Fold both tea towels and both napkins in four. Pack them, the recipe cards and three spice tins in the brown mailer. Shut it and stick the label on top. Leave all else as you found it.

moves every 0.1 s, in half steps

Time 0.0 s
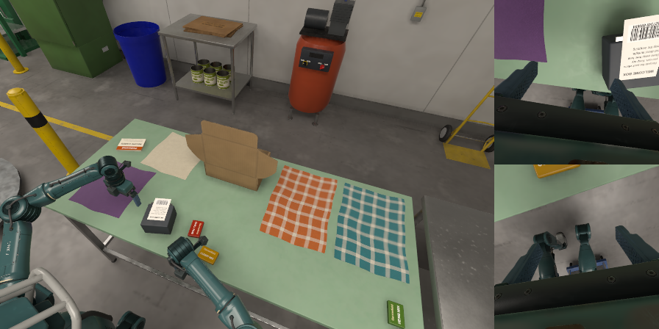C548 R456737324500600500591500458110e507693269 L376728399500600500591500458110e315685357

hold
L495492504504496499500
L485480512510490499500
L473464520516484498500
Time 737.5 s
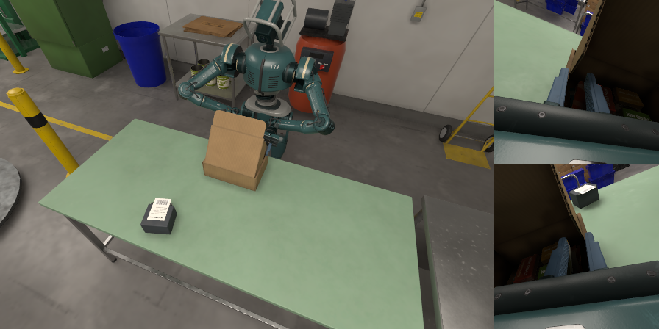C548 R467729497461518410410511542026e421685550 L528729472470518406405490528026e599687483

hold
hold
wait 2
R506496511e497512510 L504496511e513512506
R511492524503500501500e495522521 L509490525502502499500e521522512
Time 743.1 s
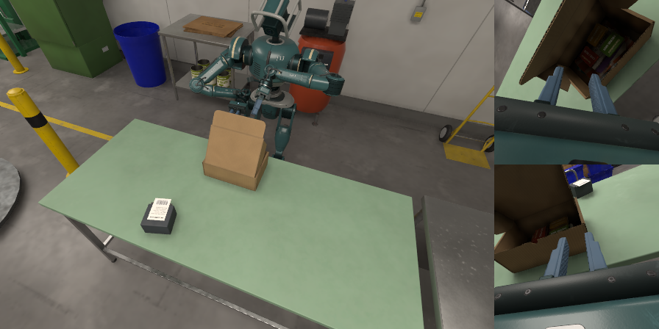C548 R483723537461521410409509541026e430696584 L514683497465573441491560579040e604646505

L493444492502520470500
L494446489499518468500
L493450486500518470500
L490464478501518472500
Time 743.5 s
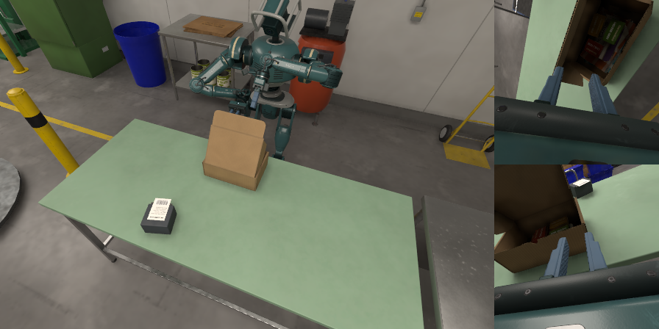C548 R482723537461521410409509541026e430696584 L512672494474580446515559580040e599638507

L487480470501516474500
L486490465502514480500
L485496463500510487500
L491500474500504494500
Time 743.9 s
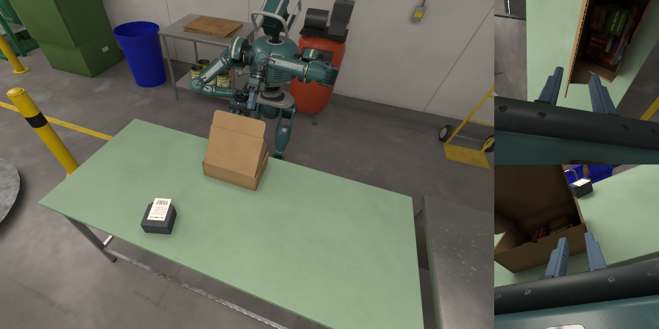C548 R482723537461521410409509541026e430696584 L509670487480583449529555578040e594636507

hold
hold
hold
L498510494500500500482e500500500
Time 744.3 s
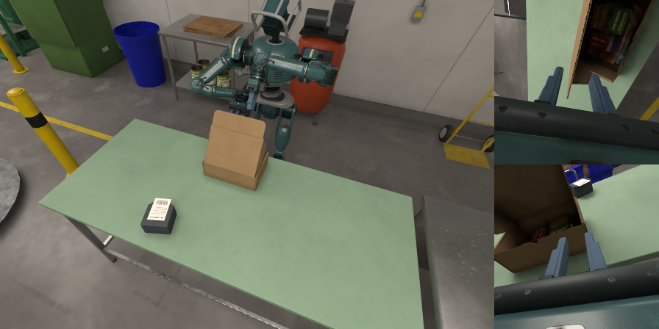C548 R483723537461521410409509541026e430696584 L509670487480584449529555578040e594636507

L493524486e497504499
L489536476
L488546472
L487550470
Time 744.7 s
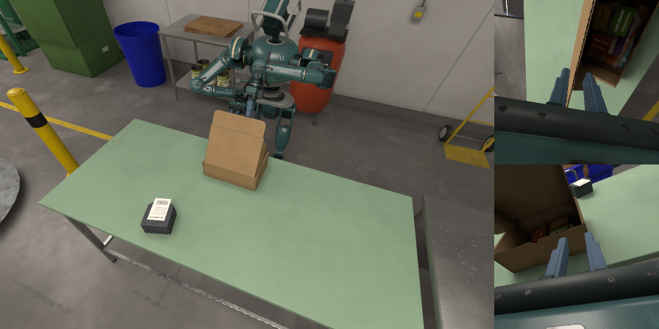C548 R482723537461521410409509541026e430696584 L507678482481584449529555578022e593638506

L487548470
L491536475
L494526483
hold
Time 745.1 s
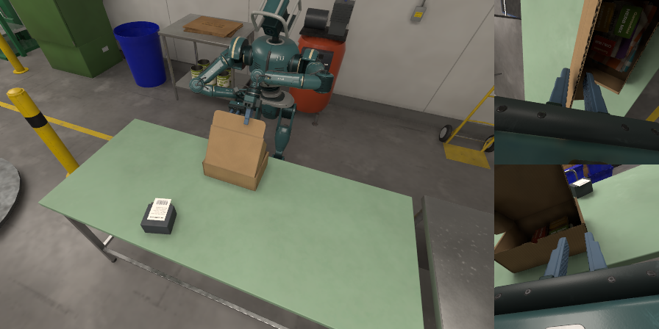C548 R483723537461521410409509541026e430696584 L506686477481584449529555578022e591643505

L499504498
hold
hold
L500500500500500500478
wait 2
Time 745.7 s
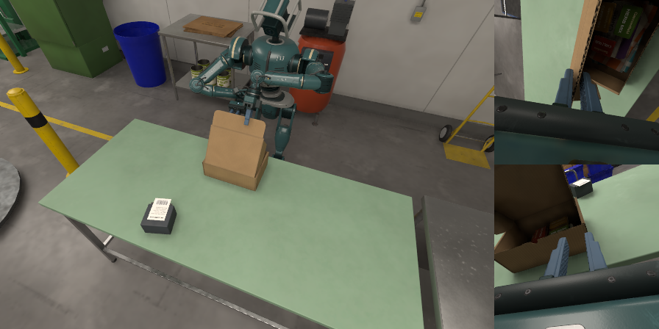C548 R482723537461521410409509541026e430696584 L506686477481584449529555578008e591643505

hold
hold
hold
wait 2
L501502504492500503500
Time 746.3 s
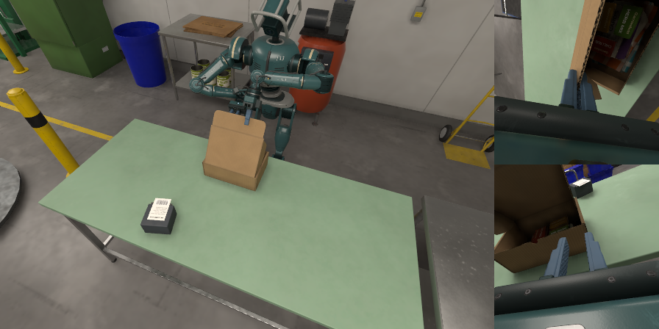C548 R483723537461521410409509541026e430696584 L506686477480583448529555578003e591643505

L503504508487500505500
L505508513479500507500
L507510514475500509500
L507510514472500510500
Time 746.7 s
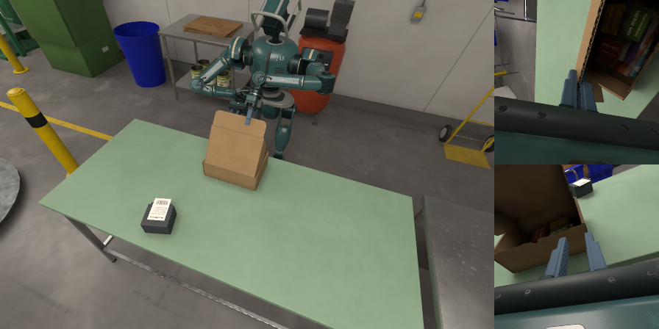C548 R482723537461521410409509541026e430696584 L507688480476573436526568569003e594644505

L507510513472500510500
L505512513472502512500
L505512513470502513500e497510499
L504512511470500513500e497506499
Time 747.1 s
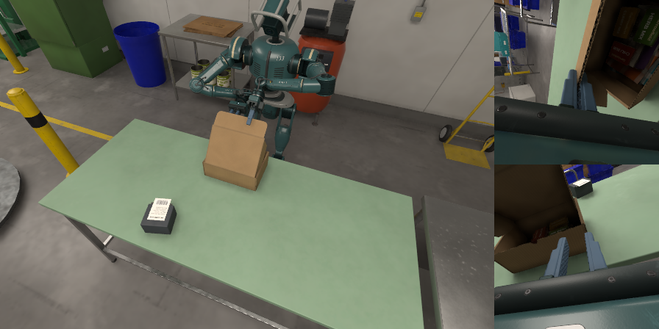C548 R482723537461521410409509541026e430696584 L508690483471557423520582554003e595646504

L503512509470500513500
L503512508470500513500
L502510506470500513500
L501510504470500513500
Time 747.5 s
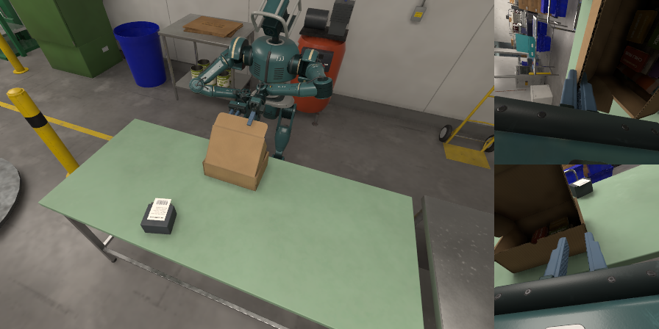C548 R483723537461521410409509541026e430697584 L508693484468539414513592536003e593649504

L501510502470500513500
L501510502470500513500
L501510502470500513500
L498510501470500513500
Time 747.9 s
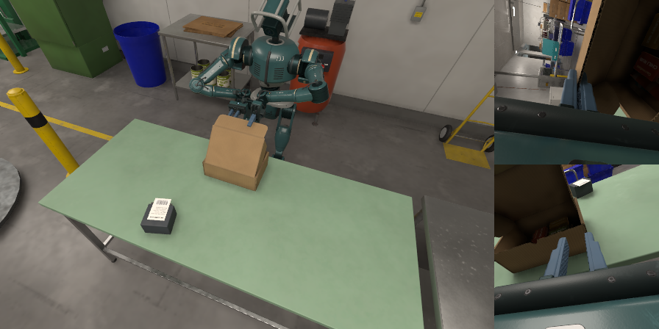C548 R482723537461521410409509541026e430697584 L509695485465517408506598516003e589655503

L500510500470500513500
L499510498470500513500e475520500
L499510498472500512500e473522503
Re502504499 L497508499474500511500e482534502
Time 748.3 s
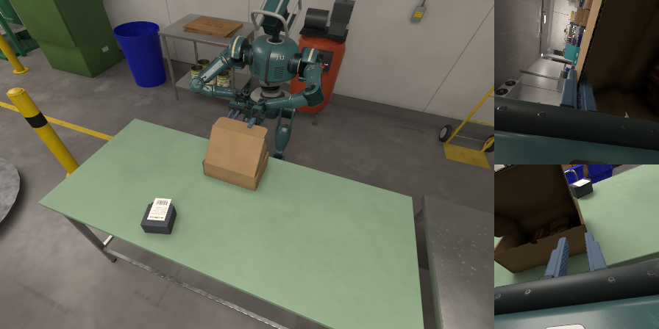C548 R483724537461521410409509541026e430696584 L509697485464496407499600496003e584659504

L497508499476500511500e494550502
L499502496482500509500e501542502
L499502498486500507500
L499500498
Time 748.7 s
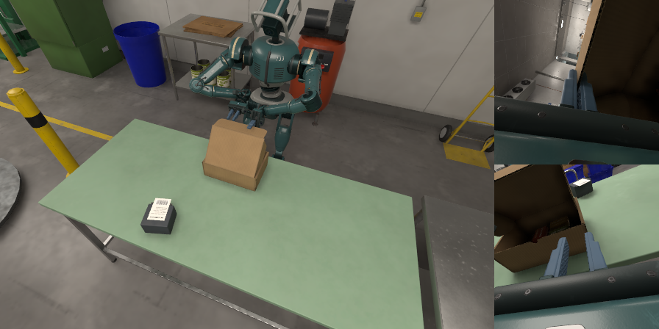C548 R482723537461521410409509541026e430697584 L508698485465483408494599484003e583667504

hold
hold
hold
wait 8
L499500498493500505500e501518502
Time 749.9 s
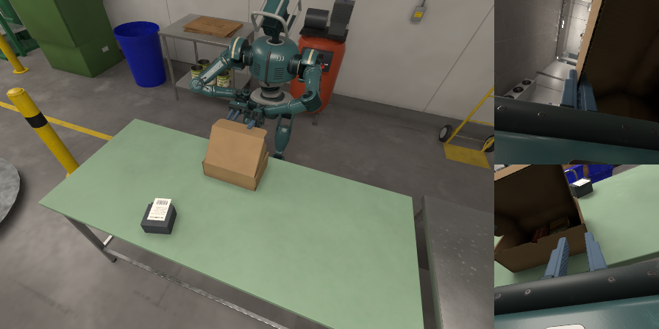C548 R482723537461521410409509541026e430697584 L508698484465484408494599485003e583667504

L499500496486500507500e501532504
L499504496480500509500e498538505
L498504494478500510500e498542507
L498504494476500511500e501546508
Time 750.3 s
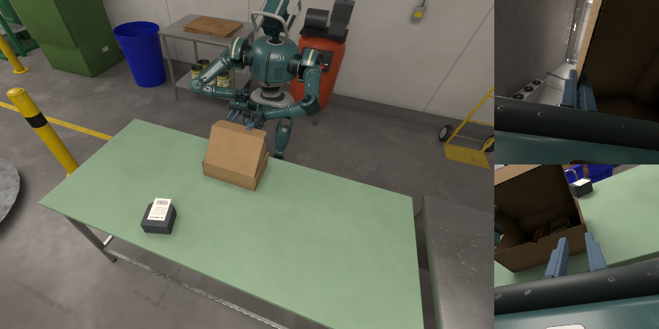C548 R482723537461521410409509541026e430697584 L508699484465471411490596473003e583674505

L498504494477498512500e501548510
L498504494475498513500e500550513
L498504494475500513500e500546513
L500504494474500511500e501546515
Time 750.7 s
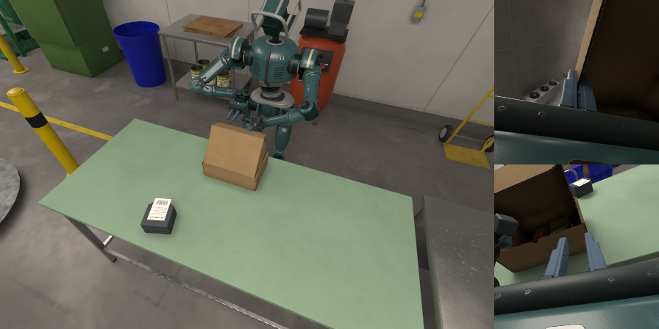C548 R482723537461521410409509541026e430696584 L507701482468455417484589458003e584684507

L500504494476500511500e499544515
L500502494480500509500
L499502496486500507500e497524510
hold
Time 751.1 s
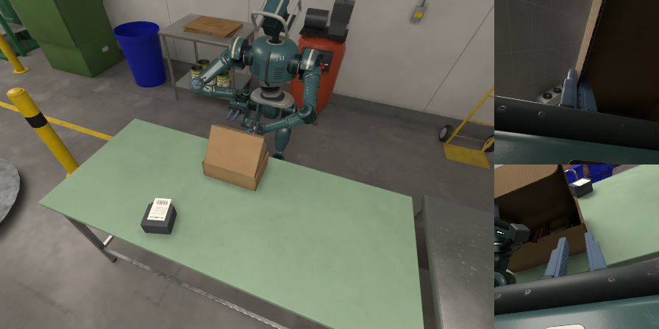C548 R482723537461521410409509541026e430696584 L507702481470443424480582446003e584690509

hold
hold
hold
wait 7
L503496501504500501500
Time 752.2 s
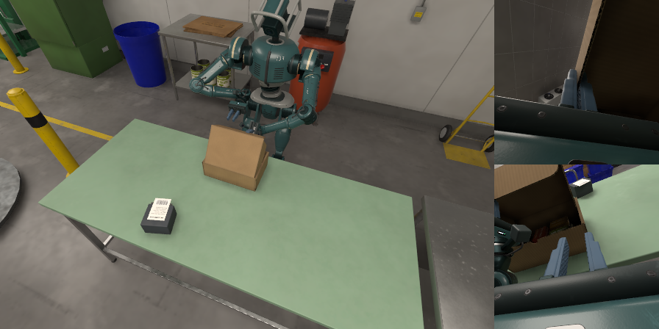C548 R482723537461521410409509541026e430696584 L507702481470442424480582446003e584691510

L503494501512500498526e516502498
L501490504520500495500e530508500
L501488504523500492500e534510501
L501490502526500491500e531502498
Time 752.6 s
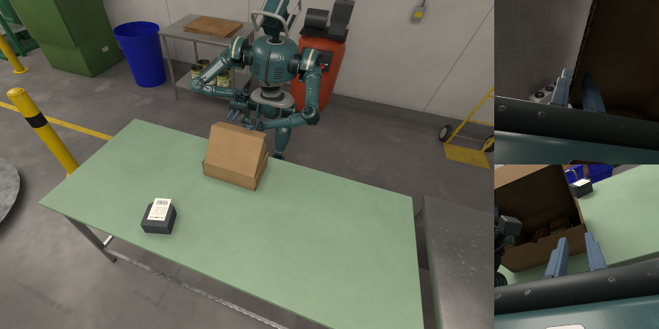C548 R483723537461521410409509541026e430696584 L507700482468454417484589457023e589692509

L501490502526500491500e523490494
L501488504526500491500
L503488508526500489500
L507494519522500490500
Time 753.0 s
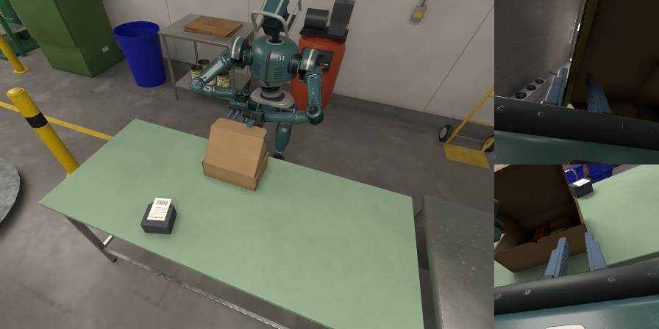C548 R482723537461521410409509541026e430696584 L508698482466473410490596475029e593689508

L514498533517500494500
L520506552511500496500
L526510561506500498500
L522510552e507530513
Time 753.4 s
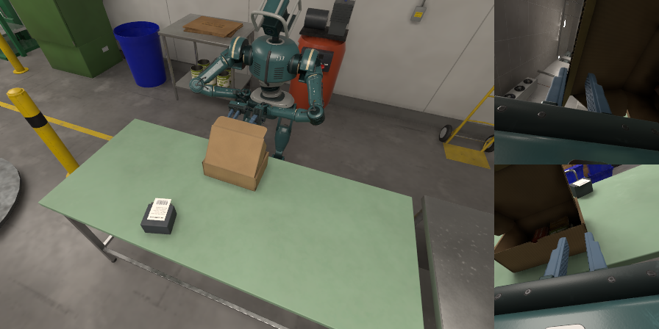C548 R483723537461521410409509541026e430696584 L511698492465483408494599484029e595691509

L514506535e507530513
L506502517
L502500506
hold
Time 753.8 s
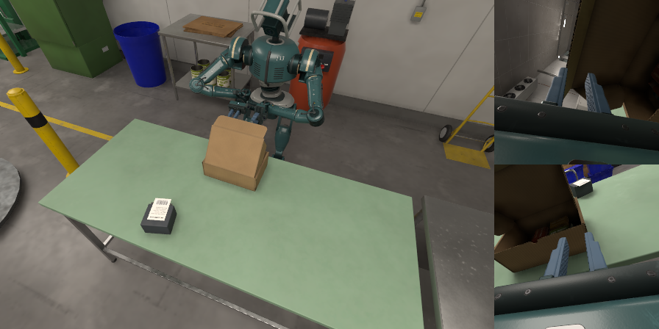C548 R483723537461521410409509541026e430696584 L513699497465483408494598484029e596695510

hold
R503492478506498500500e496500508 L504502505504500499472
R506482451515494499500e492500513 L507504513509500497500e509516507
R508470432525492500500e492488501 L510506518515500495500e516528516
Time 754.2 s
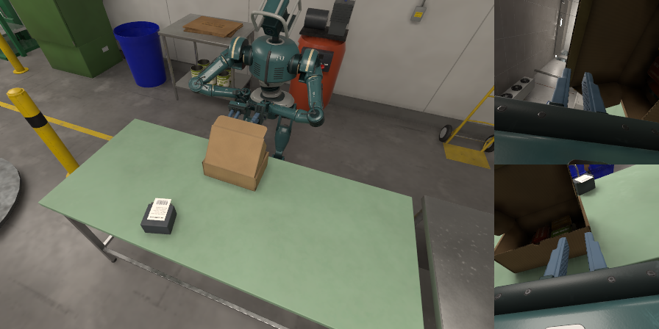C548 R483721530463527411408506540026e429696586 L514700499465487407495599488015e597696511

R508458425532490499540 L511508519517500494500e517536519
R507446434533492497540 L511506519517500494500e512528517
R504440452533494492539 L509508518516500492500e508522512
R503434471534496488500 L505506515516500492500e504520511
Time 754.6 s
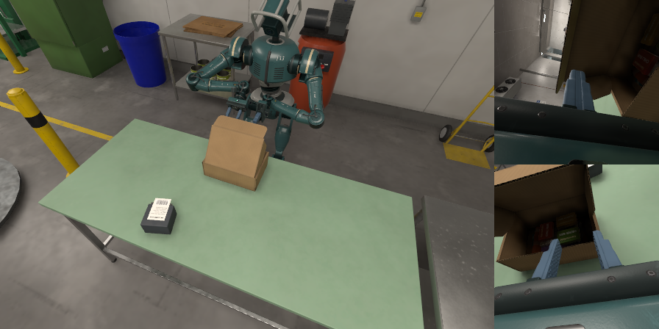C548 R484710518468548418407500536053e428688580 L516701502465501406501600501000e599702514

R502428480536498487500 L505508513517500494500e504520511
R502424482536500487500 L504508511515500495500
R503426478536500487500 L503510509515500495500
R499428466535500486500e508422470 L503510509517500494500
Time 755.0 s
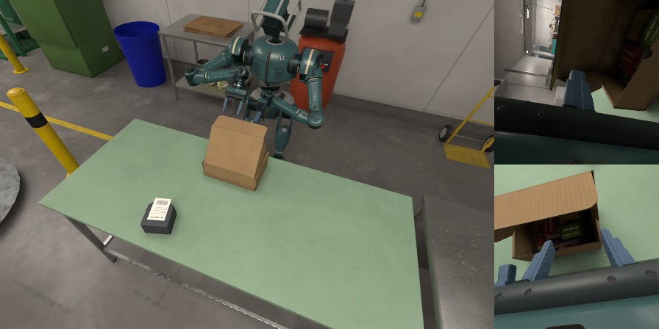C548 R484694513475570433406500535070e429677574 L517703505465513407505599512000e599705516

R497430455535500486500e509398471 L504510511519500493500
R496432436533500486500e520414466 L506510511520500491500
R498444422533500486500e538444457 L504512511520502491500e494504500
R499466411530500487500 L503510508519500493500e494504502
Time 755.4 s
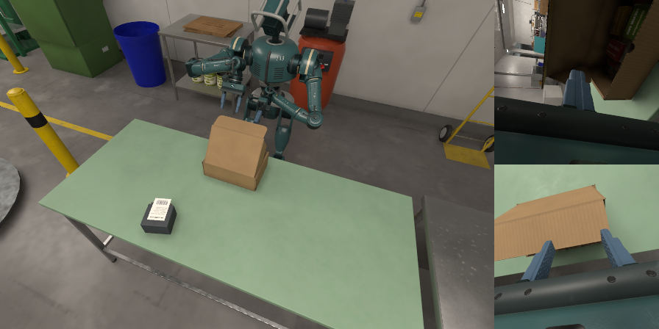C548 R484681499482586453407500536070e434660566 L518705507466528410510596526000e598706517

R499490407524500489500 L502510506517500494500
R503508399523500492500 L500510506517500494500
R505516394521500493500 L500510506514500493500
R506524402517500494500 L498510505515500495500
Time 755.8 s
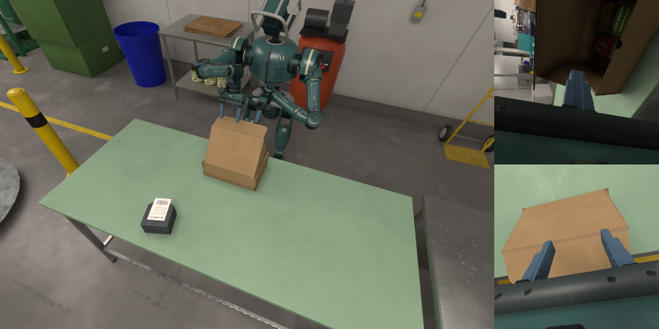C548 R485683478488594468406500535070e448656555 L518707508468540414514592537000e597707517

R501532419513500495500 L498510505515500495500
R497550437509500497500 L498510505513500495500
R495570451 L498510505511500494500
R495588461502502499500 L498510505509500495500
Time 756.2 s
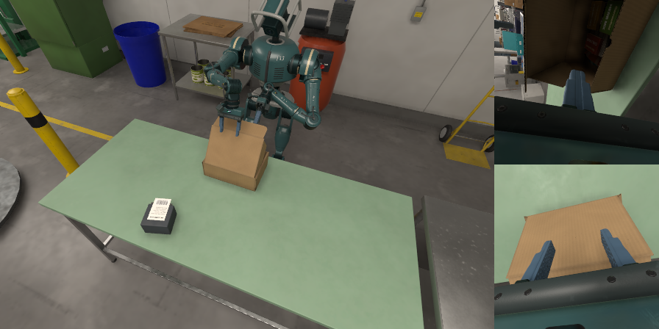C548 R485694466491596475406500535070e461657549 L517709509469549418517587545000e595708518

R496592472 L496508506509500497500
R497582484 L497506503508500497500
R497562492501500502500 L499504503506500498500
R497534497 L500502500
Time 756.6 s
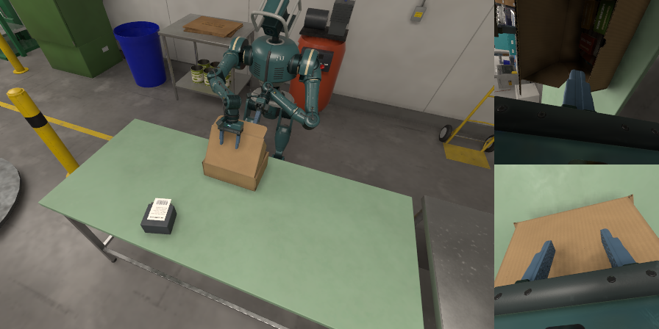C548 R484709463490597476407500536070e465665547 L517711510470553421519585550000e594709519

hold
hold
hold
R502504506
